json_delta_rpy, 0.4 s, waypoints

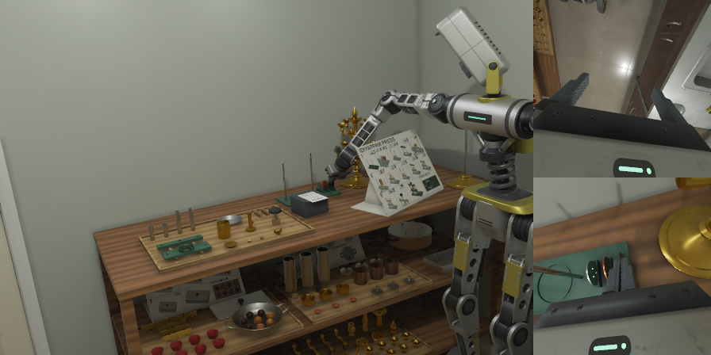R 246 -731 59, 1 -71 -70, -100 -1 0, 1. L 286 442 299, 0 0 -100, 0 100 0, 110. Base. Camera 1433 1281 774, -38 -88 -28, -91 42 -9

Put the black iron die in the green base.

{"right": {"position": {"x": 0.2, "y": 1.4, "z": -5.4}, "rotation": {"roll": 0.8, "pitch": 0.0, "yaw": -0.4}, "grip": 0.00}, "left": {"position": {"x": 0.0, "y": 0.2, "z": 0.5}}, "base": {"forward": 0.5, "left": 0.0, "turn_left": 0.0}}
